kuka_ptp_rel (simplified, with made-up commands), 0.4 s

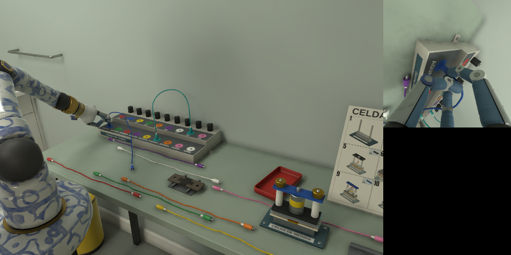R joints -70 57 -39 87 -37 20 97, 628 339 64, 76 -13 -64, 63 -11 77, 11, tips 0 21 117, 8 5 142, -8 5 142. Torso joints 537. Base. Camera -262 -752 626, 75 52 -41, 55 -83 -5

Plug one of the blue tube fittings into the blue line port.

PTP_REL {A1 0.36, A2 -1.07, A3 0.28, A4 0.02, A5 0.02, A6 0.52, A7 -0.98}
GRIP(10.8)
SET_thumb({thumb_x 0.0, thumb_y 0.9, thumb_z 0.1})
SET_index({index_x 0.0, index_y 1.1, index_z 0.7})
SET_middle({middle_x -0.2, middle_y 1.0, middle_z 0.9})
